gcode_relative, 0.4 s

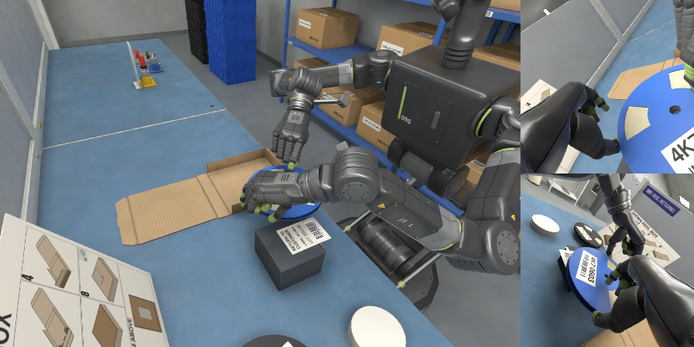R 537 3 945, 24 23 -94, 67 67 33, 32, tips 15 15 124, 15 79 125, 6 44 75, -10 40 66, -21 39 60. L 674 91 945, 25 -24 -94, -66 67 -35, 32, tips 15 -14 124, 15 -79 126, 6 -44 74, -10 -40 66, -22 -39 60. Base. Camera 878 471 1386, -37 -69 -62, -89 46 2

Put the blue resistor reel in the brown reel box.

T1 G91 G1 X-0.3 Y-5.5 Z0.1 A0.2 B0.0 C0.0 S16.8
T2 G91 G1 X-0.3 Y-5.4 Z0.7 A0.2 B0.0 C0.0 S31.1
M100 (base) 1.1 -93.7 -4.6
